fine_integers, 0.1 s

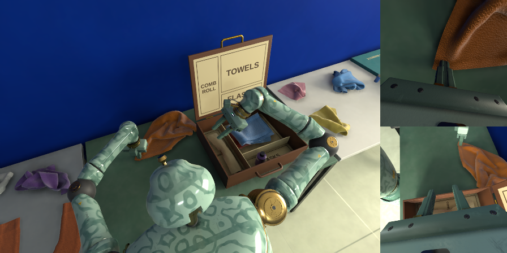R 473 -249 221, 11 67 -74, 99 0 14, 40. L 642 94 16, 6 -1 -100, -42 -91 -2, 0. Base. Camera -30 48 924, 62 -22 -75, -38 -92 -5
47308,-24907,22065,-17918,-18856,-8341,4022,64231,9439,1639,-30612,6692,-918,0,0,0,0

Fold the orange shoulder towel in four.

47314,-24887,22067,-17931,-18851,-8317,4022,64273,9422,1609,-30628,6694,-918,0,13,2,1
